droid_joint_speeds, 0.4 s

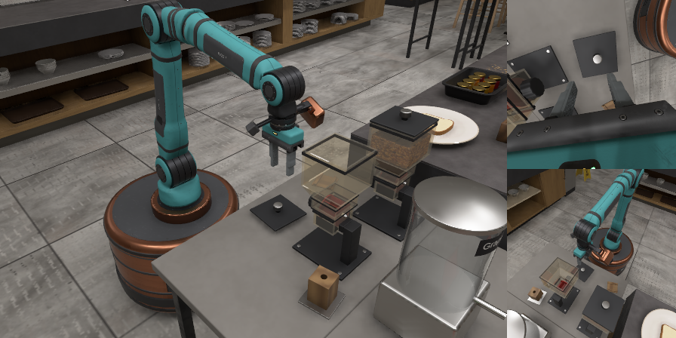R joints 21 3 98 0 78 -88, 650 -225 178, 0 -1 -100, -92 38 -1, 52. Camera 1035 -1035 752, -42 72 -54, 87 49 -3

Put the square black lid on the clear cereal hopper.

[0.00, 0.04, 0.33, 0.02, -0.36, 0.05, 0.53]
